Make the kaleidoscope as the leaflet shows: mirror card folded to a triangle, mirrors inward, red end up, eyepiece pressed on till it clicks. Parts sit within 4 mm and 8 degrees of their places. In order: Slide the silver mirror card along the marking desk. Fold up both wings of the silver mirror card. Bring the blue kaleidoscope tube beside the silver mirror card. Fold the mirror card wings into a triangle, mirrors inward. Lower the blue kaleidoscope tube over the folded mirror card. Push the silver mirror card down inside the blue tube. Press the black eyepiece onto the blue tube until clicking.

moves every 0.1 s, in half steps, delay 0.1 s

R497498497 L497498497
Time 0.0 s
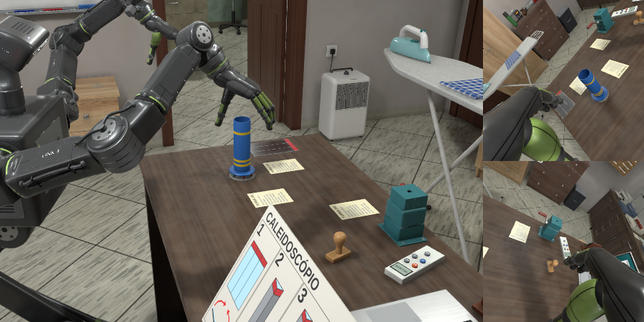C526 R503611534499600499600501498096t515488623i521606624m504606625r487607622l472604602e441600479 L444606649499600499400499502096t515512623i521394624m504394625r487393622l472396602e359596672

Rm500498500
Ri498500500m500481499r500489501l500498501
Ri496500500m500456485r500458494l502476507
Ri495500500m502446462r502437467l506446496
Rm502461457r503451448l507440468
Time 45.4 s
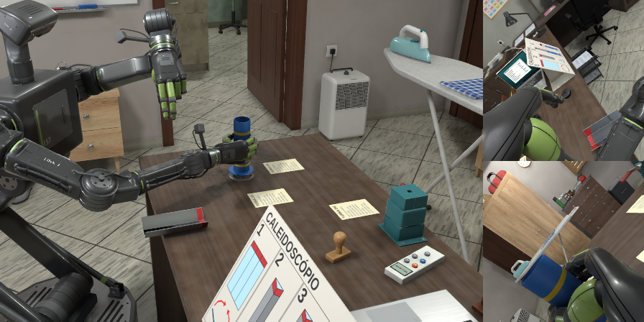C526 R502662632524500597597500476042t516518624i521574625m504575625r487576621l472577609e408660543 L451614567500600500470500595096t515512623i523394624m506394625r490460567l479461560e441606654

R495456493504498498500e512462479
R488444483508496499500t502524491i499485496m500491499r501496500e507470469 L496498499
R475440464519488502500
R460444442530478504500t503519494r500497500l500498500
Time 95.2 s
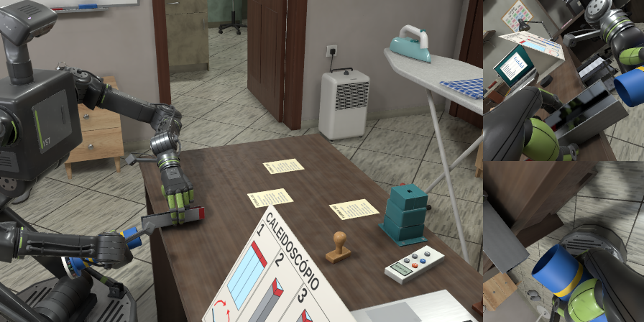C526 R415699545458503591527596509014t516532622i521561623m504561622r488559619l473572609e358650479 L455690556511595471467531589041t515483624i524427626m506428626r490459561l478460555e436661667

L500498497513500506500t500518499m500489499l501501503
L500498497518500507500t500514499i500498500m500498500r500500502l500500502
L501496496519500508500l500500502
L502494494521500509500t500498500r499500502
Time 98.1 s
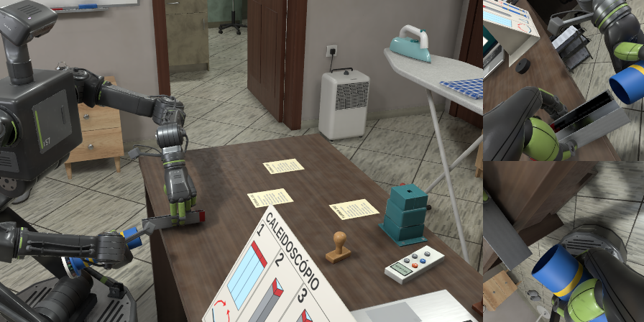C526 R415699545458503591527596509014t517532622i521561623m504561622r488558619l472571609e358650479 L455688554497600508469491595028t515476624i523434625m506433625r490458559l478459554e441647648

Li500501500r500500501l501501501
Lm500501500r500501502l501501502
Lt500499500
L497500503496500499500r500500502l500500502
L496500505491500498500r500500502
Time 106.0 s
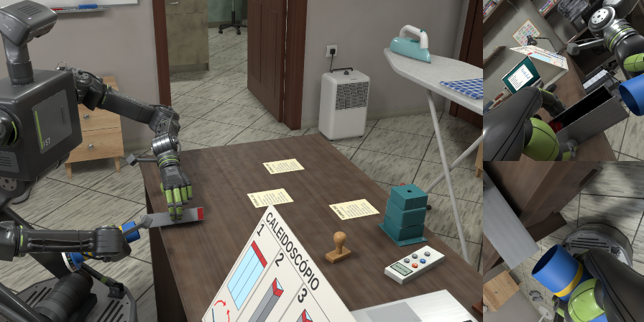C526 R413699552459503591528596510014t516532622i521562623m504561622r488559619l472572609e357651478 L454689558514589458473545585034t515477624i524429625m506428625r490459564l479461558e433665675

L497502507491500498500
L498500506494500498500
hold
hold
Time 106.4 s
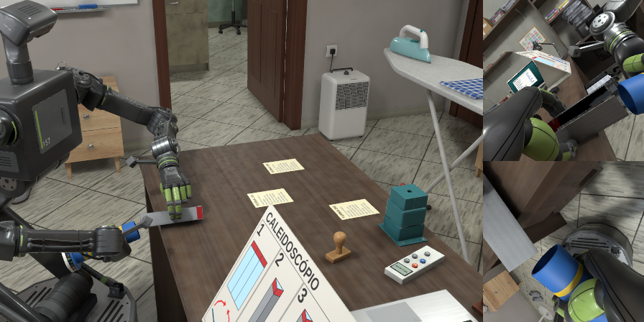C526 R413699552459503591528596510014t516532622i521562623m504561622r488559619l472572609e357650478 L453690559515587453473550582034t515477624i524429625m506428625r490459564l479461558e430668677

hold
hold
R497498503 L500500500504500501500t500499500
R497498507497502500500 L500500500507500503500t500496500i500502500m500502500r500500499l500500499
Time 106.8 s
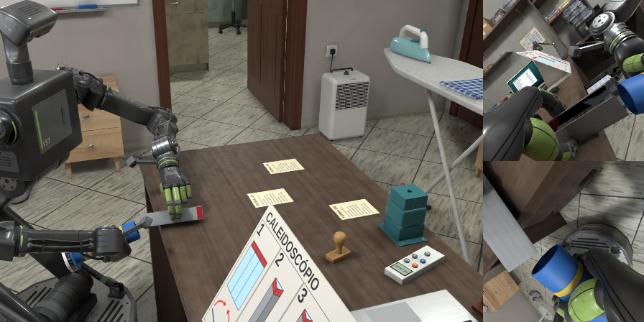C526 R413699552459503591528596510014t516532622i521562623m504561622r488559619l472572609e357651478 L453690559515587453473549583034t515477624i524429625m506428625r490459564l479461558e430668677

R497498507 L500500500507500503500i500503500r500500497l500500498
R498498506500504500500 L500500500506500502500
R498498506 L500498500506500502500t500497499i499503499m500503499r500500497l501499498
R495498506499502502500 L500498500509500502500t501496499m500504499r500499498l501499498
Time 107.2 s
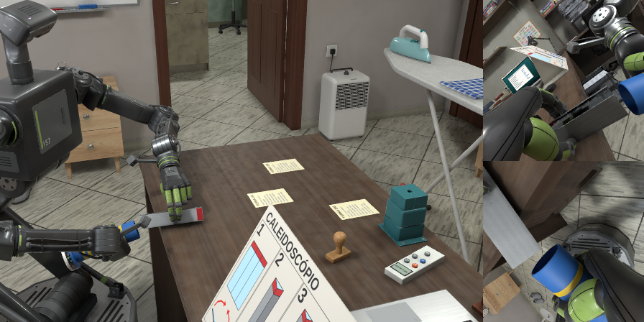C526 R413699553461503592528595509014t516532622i521562623m504561622r488559619l472572609e357650478 L453690559513590458472544585030t515474624i524430625m506429625r490459562l478461556e432666676

R497498507 L498500499509500502500t501497500r500499498
R498498506499502502500 L498500499507500503500i500502500m500502500l500500499
L500498500507498503500t500497500
L500498500509498502500t500498500
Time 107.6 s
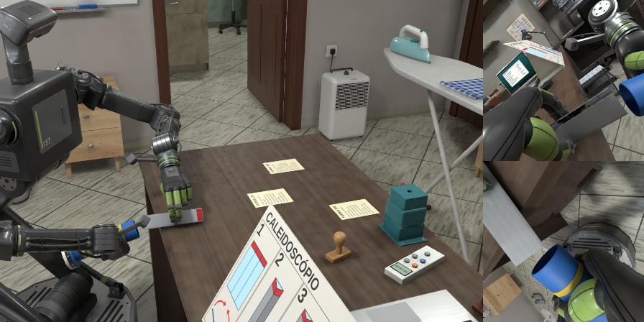C526 R412699555462503592528596508014t516532622i521562623m504561622r488559619l472572609e356650478 L453690559511593464471538588028t515473624i523431625m506430625r490459560l479460554e434663673

L499498502504500501500t500499500
L499498502t499500500i500501500m500501500r500500501l500500501
Lr500500502
Lt500501500l501500502
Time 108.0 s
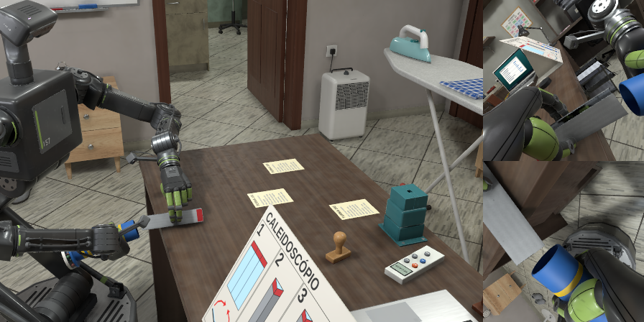C526 R412699554462503593528596508014t516532622i521562623m504561622r488559619l472572609e356650478 L453690559511594467471535589028t515473624i524431625m506430625r490459560l478460555e435662672

Lr500501502l501501502
Lm500501500r500501502
Li500500501l500500501
Lt500497499i500502500m500502499
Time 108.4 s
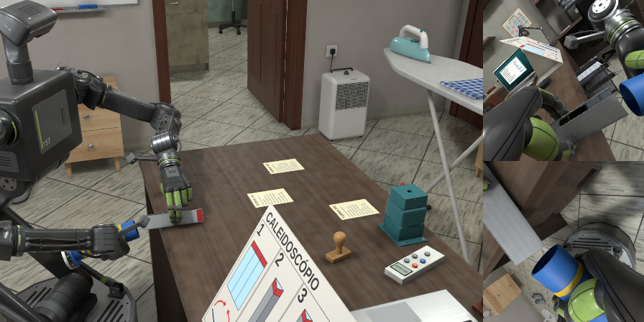C526 R412699554462503592528596508014t516532622i521562623m504561622r488559619l472572609e356650478 L453690559511594467471535589030t515475624i524431625m506430625r490460563l479461557e435662672

R501494506498500499500 Lt501495499m500503499r500499499l500500499
R504494508 L499500504t500496499r500499498l500500498
R505492507 L499500504498500499500t500496499i500503499r500499498
R503494505500502500500 L497498503m500503499r500500498l500499498
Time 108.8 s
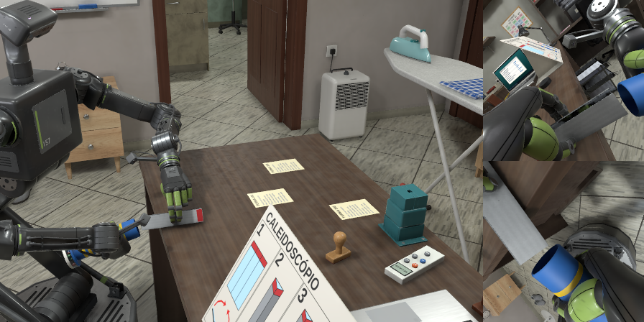C526 R413699555462504592529595508014t516532622i521562623m504561622r488559619l472572609e356650478 L453691559511594467471535589027t515473624i524431625m506431625r490459562l478460556e435662672

L497498503t500497500
Lr499500498
R500496503499500502500t502519495i499488497l501498499
Lm500501500
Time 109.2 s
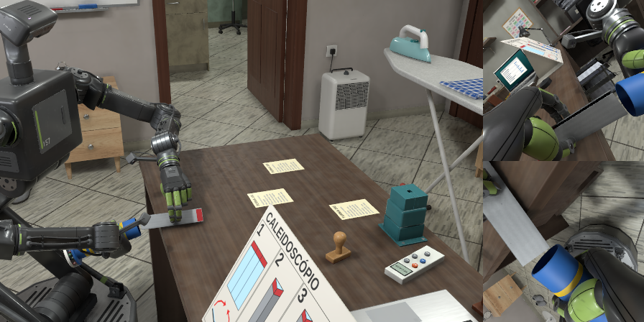C526 R413698556463503593529595508014t516532622i521562623m504561622r488559619l472572609e356650478 L453691559511594466471535589026t515473624i524432625m507432625r490459559l478460554e435662673

Lt500499500i500501500r500500501
Rt504520494l501498500 Ll501500501
Lt501500500r500500502l501501502
Li499500500m500501500r500500502
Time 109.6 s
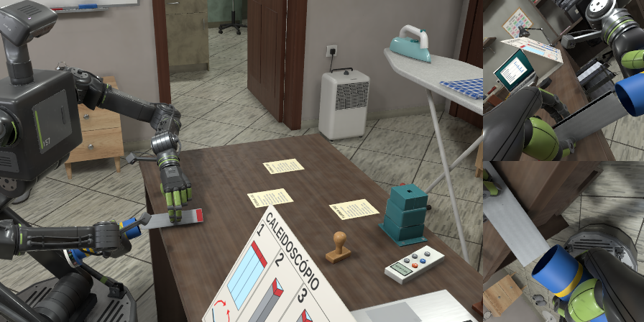C526 R413698556463503593529595508015t515532622i521562624m504561622r488559619l473572608e357650478 L453691559511594467471535589026t515473624i524432625m507431625r490459560l479460555e435662673

R501498506499502502500 Lt500501500r500500502l500501502
R504498508499504504500 Lr500500502
R507496508 Li500501500m500501500
R509494505 Lr500501502l501500501
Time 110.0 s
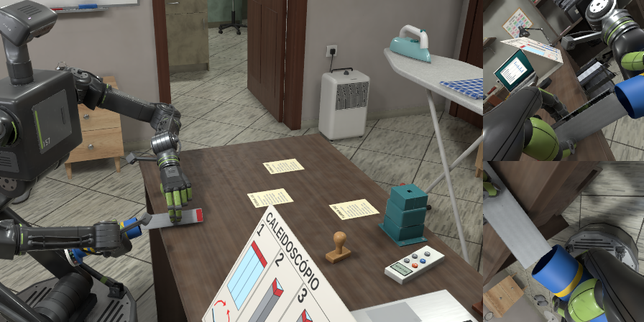C526 R414698557464503593528596508015t515532622i521562624m504561622r488559619l473572609e357651478 L453690559511594467471535589028t515474624i523431625m507431625r490459563l478461557e435662673

R507492503
R506490502 Li500501500
R503488503 Ll500500501
R502488501499500502500
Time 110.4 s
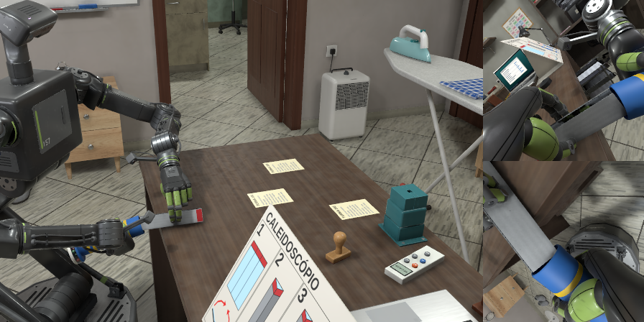C526 R416697557464503593528596508015t515532622i521562624m504561622r488559619l473572609e359651479 L453691559511594467471535589028t515474624i524431625m507430626r490460564l479461558e435662673

R502488501498500506500
R503488503497500510500
R503490505496500512500
R505492504494500513500
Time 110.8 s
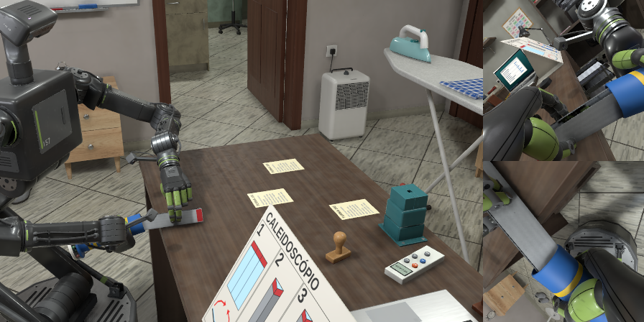C526 R417695557464502593523597506015t515532622i521562624m504561622r488559619l473572609e360650479 L453690559511594467471535589028t515474624i524431625m507430626r490460565l479461558e435662673

R505490504494500513500
R503490503496500512500
R503492503496500512500
R505492504496500512500
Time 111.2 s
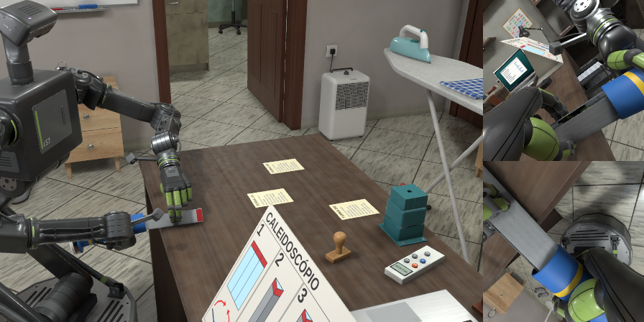C526 R418693557464502593514599503015t515532622i521562624m504561622r488559619l473572609e363649480 L453690559511594467471535589028t515474624i524431625m507430626r490460565l479461558e435662673

R506494505498500509500
R509496505498500506500t505520493l500498500
R509496505498500506500 L494498501
R509496505 L490498500
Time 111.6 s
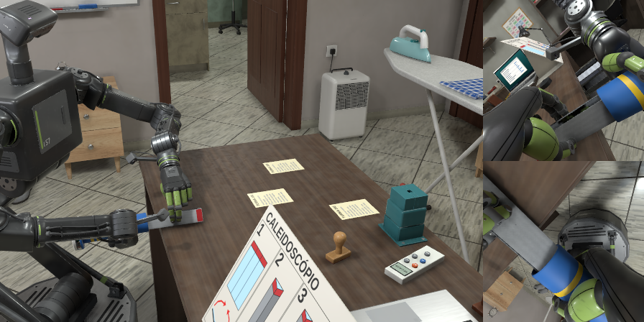C526 R420693558464501593508600502014t516533622i521562624m504561622r488559619l472572609e366649481 L453690559511594467471535589028t515474624i524431625m507430626r490460565l479461558e435662673

R509496505499500504500 L488498498
R509496505498500506500t503518494i500487496 L488498498
R508496506498500506500 L488500498
R506496505499500504500 L488500498
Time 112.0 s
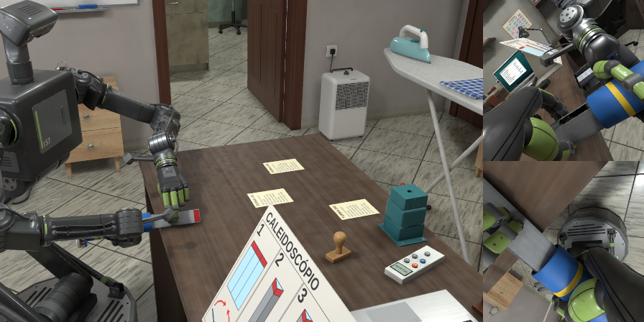C526 R422692559464501593505600501014t516533622i521561623m504561622r488559619l472572609e369649482 L451690558511594467471535589029t515474624i524431625m507430626r490460565l479461558e434663672

R503498503i499489497 L488498498
R500498500499500502500 L488498498
R499498502 L488500498
L487500500
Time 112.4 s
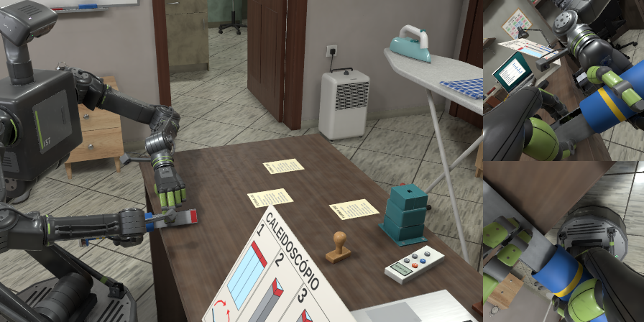C526 R423692559464500593503600501014t516533622i521561623m504561622r488559619l472572609e370650483 L449690558511594467471535589029t514474624i524431625m507430626r490460565l479461558e434664671

L487500500
L488500498
L488498498
L488498498
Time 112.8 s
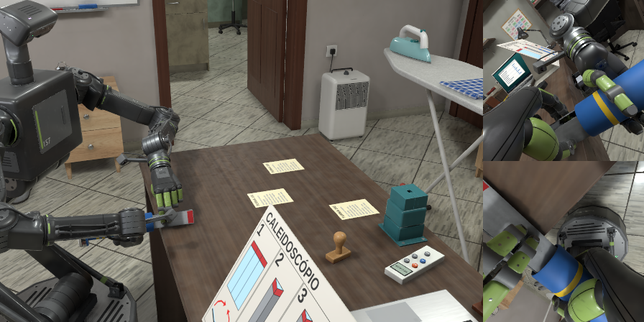C526 R423692559464500593503600501014t516533622i521561623m504561622r488559619l472572609e370650483 L447690557511594467471535589029t514474624i524431625m507430626r490460565l479461558e434665671

L488500498
L490500500
hold
hold
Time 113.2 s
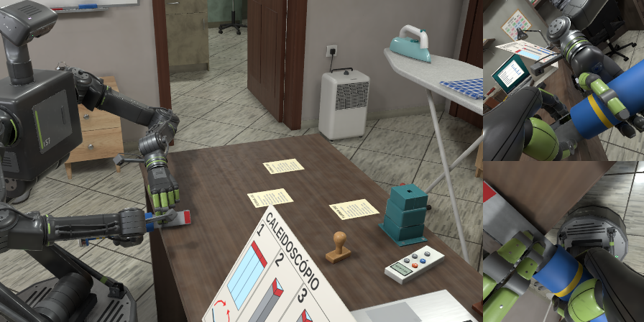C526 R423692559464500593503600501014t516533622i521561623m504561622r488559619l472572609e370650483 L445690557511594466471535589029t514474624i524431625m507430626r490460565l479461558e433666670

L499496502
L497496503m500501500
L497494503t500501500i500499500m500499500
L499486504500500500500t500503500i500497500m500497500
L498454506507500503500t500505500i500495500m500495500
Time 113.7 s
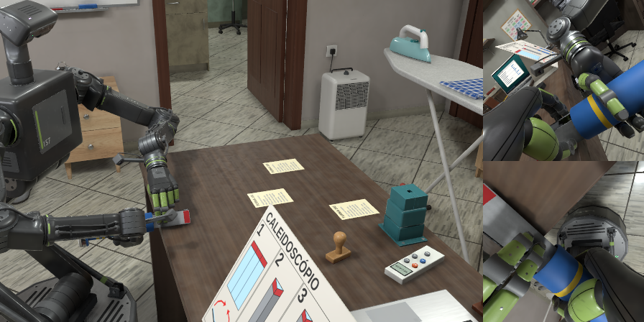C526 R423692559464500593503600501014t516533622i521561623m504561622r488559619l473572609e370650483 L444690557511594467471535589030t515475624i524431625m507430626r490460565l479461558e433666670

L497420507516500505500t500508500i500492500m500492500
L498404506521500506500t500507500r500500501l500500501e538418469
L498410506521500506500e532420467
L496444505513500506500r500500501e518450478
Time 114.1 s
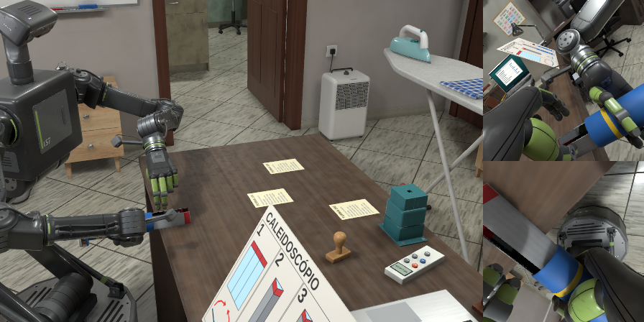C526 R423692559464500593503600501014t516533622i521561623m504561622r488559619l472572609e370649483 L444676558508597476470525592045t514483624i524423626m507422626r490460565l479461559e439654666

Le506482492
L500496503500500500500
hold
R499496502 L499496502
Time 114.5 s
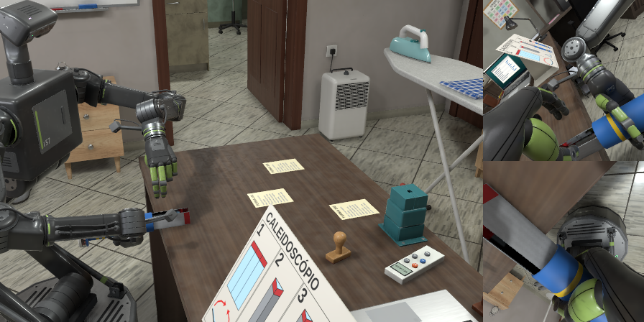C526 R423692559464500593503600501014t516532622i521561623m504561622r488559619l472572609e370650483 L444669559506598482469518593048t514484624i524422625m507421626r490460566l478461559e442648664

hold
R499490502500500497500e500490497 L499484502t501488500i500512500m500513499
R499476502502500491500 L503458503502500501500
R499458502504500483500 L507426501504500501500t500488500i500513500m499513500
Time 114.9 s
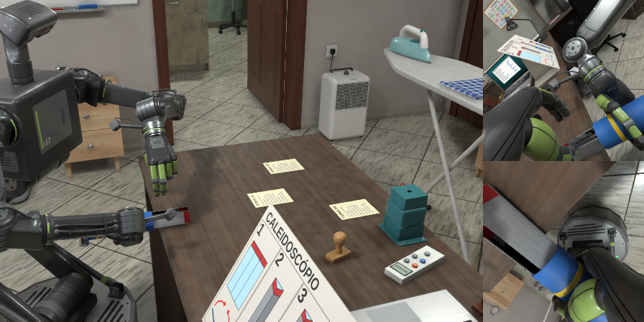C526 R423691559464500593505600502014t516533622i521561623m504561622r488559619l472572609e370649483 L444667559505598482469518593035t515478624i524429626m507428625r490460566l478461559e442647663

R500438503506500474500 L508396499504500501500t500490500i500509500m499511500
R507420511511500468500 L510378498506500502500t500491500m500505500
R516406518514498463500 L510372500506500502500t500497500i500505500m500505500
R522406520517498460500 L514374501507500501500i500502500m500501500
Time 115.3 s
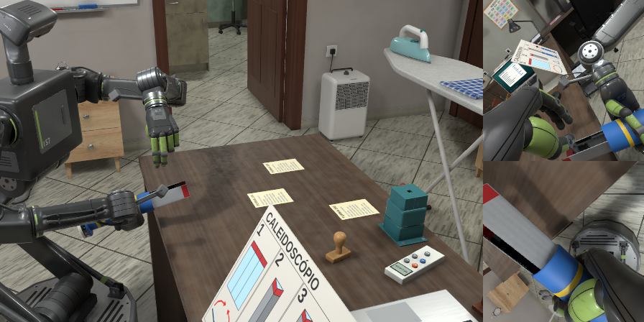C526 R424677560464502593527596509014t516533622i521561623m504561622r488559619l472572609e365645480 L446644558504599487469514594011t515466624i524440626m506440625r490460566l478461559e444634658

R522420520517496457500e494490495 L517376501507500501500t500496499i499504499m500504499r500500499l501500499
R517438517515496456500e498496499 L525378504509500502500t500498500i500501500m500501500r500500501l501500500
R516454513514496454500e491508498 L540384511510500503500t500497499i500502499m500502499r500499500
R515468507514494454500e494512501 L548406513512500504500t500501500i500499500m500499500r500500501l500500501
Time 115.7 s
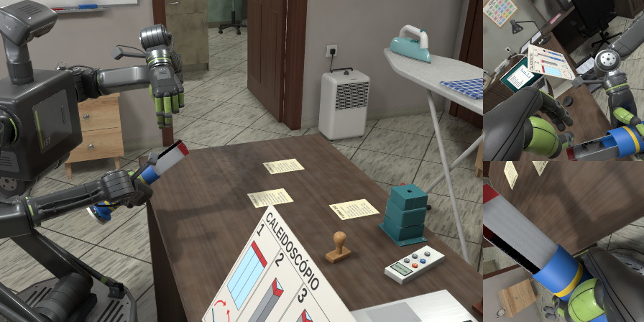C526 R429661564462503592556580521014t516533622i521561623m504561622r488559619l472572609e364643479 L452617559503600493469507595006t515464624i524443625m506443625r490460566l479461559e443615650

R515474504512492453500 L552438516510500503500t500501500i500499500
R523472500514492454500 L540468514506500502500
R537466499514492454500
R552468503515496453500
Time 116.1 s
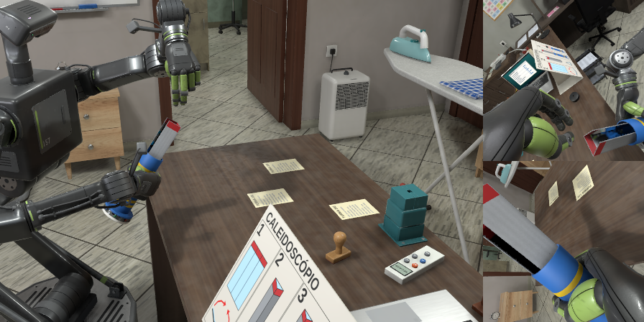C526 R434655563458508591579552532014t516532622i521561623m504561622r488559619l472572609e364647480 L461606561500600500470500595007t515464624i524442625m506442625r490460566l479461560e439603643

R565478511515500453500 L499498504
R575492519515506456500
R578504524515510456500
R564516523514510460500
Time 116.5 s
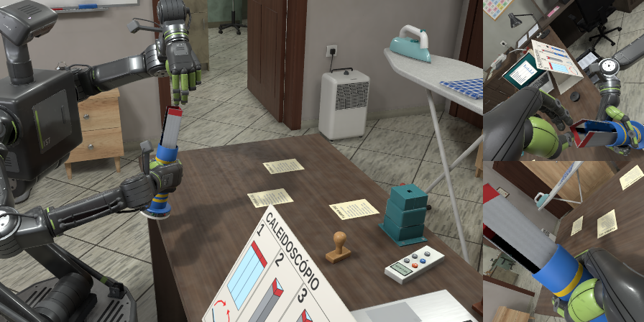C526 R449652566463511592592517535014t516532622i521561623m504561622r488559619l472572609e373655486 L461606562500600499469501595007t515464624i524442625m506442625r490460566l479461560e439602643

R545526518511508470500e521542538
R524530512505506484500e511528524
R508526506502502494500e503518512
R500516503
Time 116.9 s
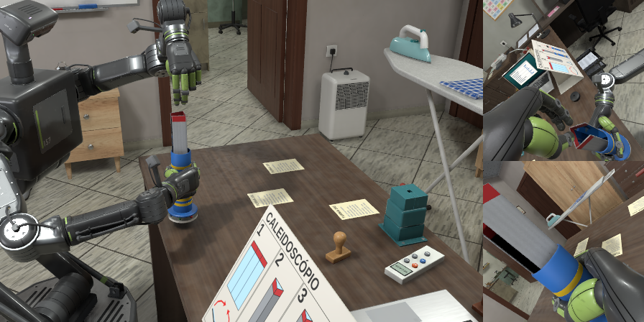C526 R458658569470511595595497531014t516532622i521561623m504561622r488559619l472572609e378664494 L461606562500600499469501595007t515464624i524442625m506442625r490460566l479461560e439602643

hold
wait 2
R497500503
R497504503
R499508502
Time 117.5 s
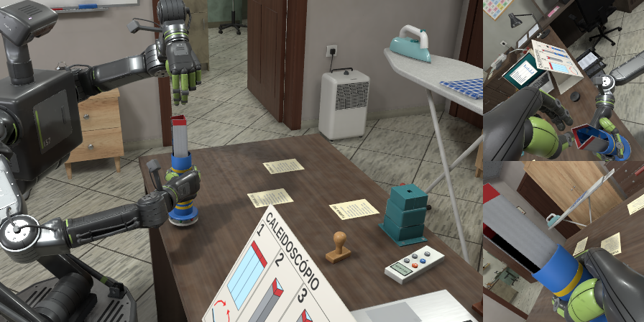C526 R458660569470511595595497531014t516532622i521561623m504561622r488559619l472572609e378665495 L461606562500600499469501595007t515464624i524442625m506442625r490460566l479461560e439602643

R499508502
R499508502
R499508502
R499508502
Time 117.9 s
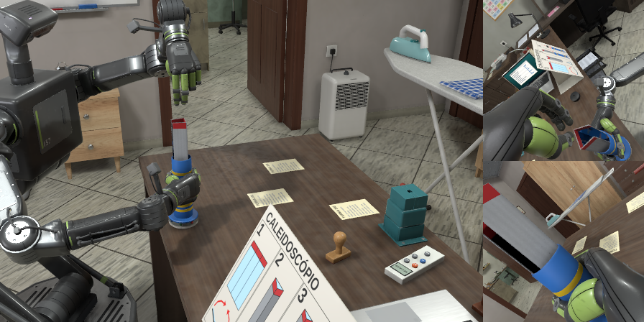C526 R458662569470511595595497531014t516532622i521561623m504561622r488559619l472572609e378666496 L461606562500600499469501595007t515464624i524442625m506442625r490460566l479461560e439603643

R497496503
hold
R500496503
hold
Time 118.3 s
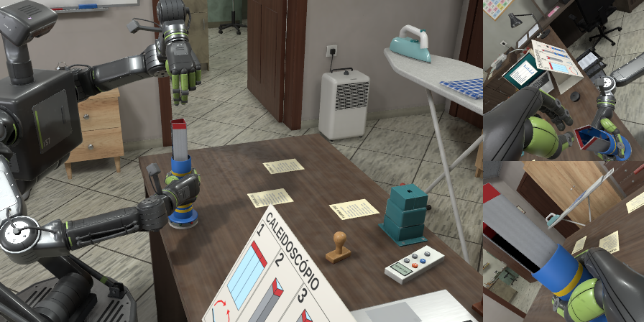C526 R458662569470511595595497531014t517532622i521561623m504561622r488559619l472572609e378666496 L461606562500600499469501595007t515464624i524442625m506442625r490460566l479461560e439603643

hold
hold
L496508502
L494522501
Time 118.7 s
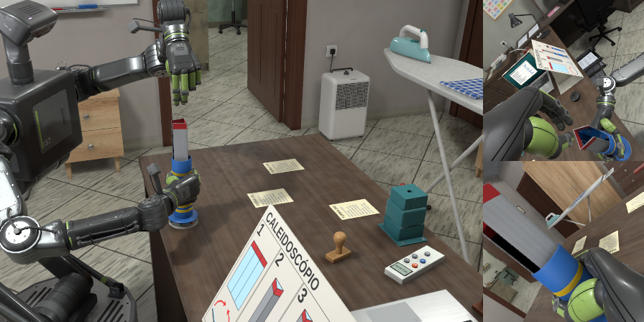C526 R458662569470511595595497531014t517532622i521561623m504561622r488559619l472572609e378666496 L461606562500600499469501595007t515464624i524442625m506442625r490460566l479461560e439603643

Rt501519494r500498499l501498500 L494536501
L494544501
L497550500
L499550502
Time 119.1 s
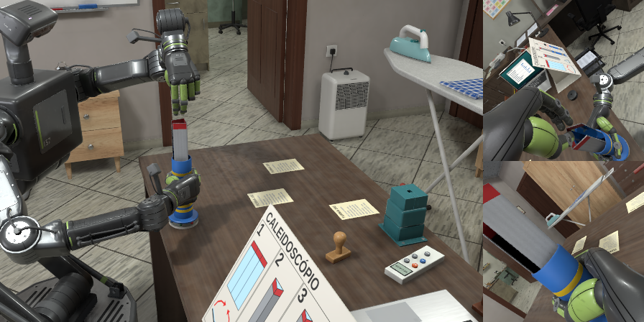C526 R458662569470511595595497531014t516532622i521561623m504561622r487558619l473571609e378666496 L460614561500600499469501595007t515464624i524442625m506442625r490460566l479461560e441608645

L497552503
L497550503
L500552503t500499500i500501500m500501500r500500499l500500499
L499552502t500497499m500502499r500500497l500500497
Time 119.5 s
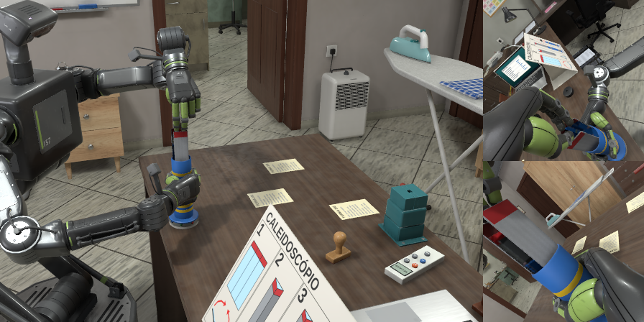C526 R458662569470511595595497531014t516532622i521561623m504561622r487559619l473572609e378666496 L460625561500600499469501595006t515463624i523443625m506442625r490460566l479461560e443616648

L497552503i500502499
L497548503t500498500r500500497l501500497e503528515
L499540502m500501500r500500497
L499526502r500500497l501499498
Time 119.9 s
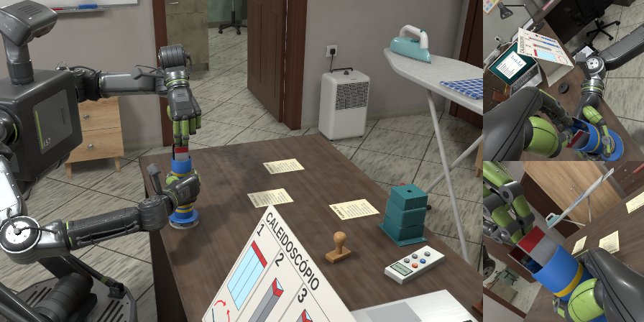C526 R458662569470511595595497531014t516532622i521561623m504561622r487559619l473572609e378666496 L460637561500600499469501595000t515459622i523445624m506444624r490460563l479461557e444623651

L497512503r500499498l500499498
L499504504t500501501i500499501m500499501
Lt500503501m500498501
R499498502498500499500 Li500498501r500499501l500500501
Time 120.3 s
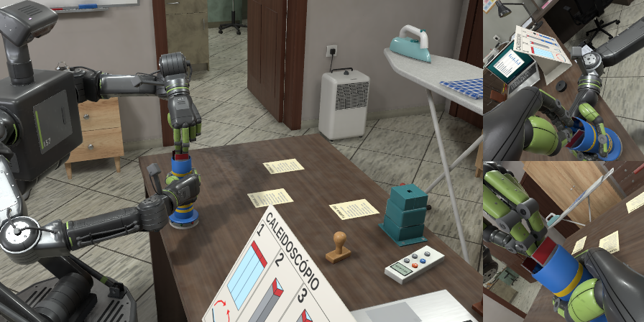C526 R458662569470511595595497531014t516532622i521561623m504561622r487559619l473572609e378666496 L460641561500600499469501595000t515458623i523445624m506446624r490459560l479460554e444625652

Lt500504501l500500502
L499498502m500497501r500500502
L499500502t500505501l500501502
L500504500r500501502
L500508500
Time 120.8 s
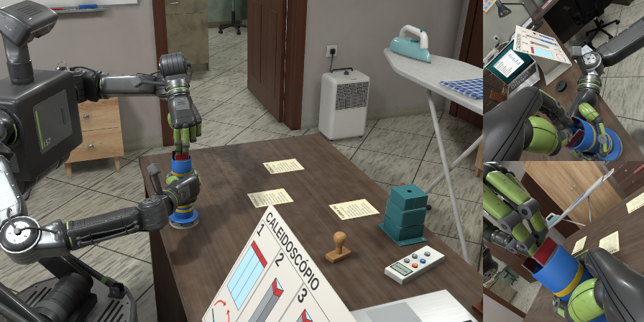C526 R458662569470511595595497531014t516532622i521561623m504561622r487559619l473572609e378666496 L460641561500600499469501595000t515458623i523445625m506446624r490459562l478461557e444626652

L500512500l501500501
L500512503r500500501
L500514503
L500514503
